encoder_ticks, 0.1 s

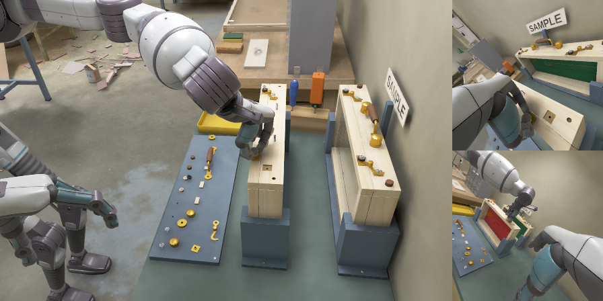R joints 74 99 -54 111 118 -34 -29, 620 -516 346, 25 15 -96, 84 46 29, 119, tips 21 -14 152, 30 130 154, 6 130 155. L joints 113 -13 -95 40 60 -101 112, 889 -169 253, -1 -2 -100, -47 -88 3, 0, tips 24 -46 133, 27 -67 136, 9 -54 83. Torso joints 471. Base. Camera 952 -829 783, -16 77 -62, 99 15 -6
2886,3174,1435,3308,3390,1665,1717,119,21,-14,152,30,130,154,6,130,155,3332,1902,966,2498,2736,903,3327,0,24,-46,133,27,-67,136,9,-54,83,471,0,0,2048

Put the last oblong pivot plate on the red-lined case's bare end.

2886,3174,1436,3308,3389,1665,1718,119,21,-14,152,30,130,154,6,130,155,3331,1903,965,2498,2736,904,3326,1,25,-49,132,27,-65,135,9,-54,84,471,0,0,2048
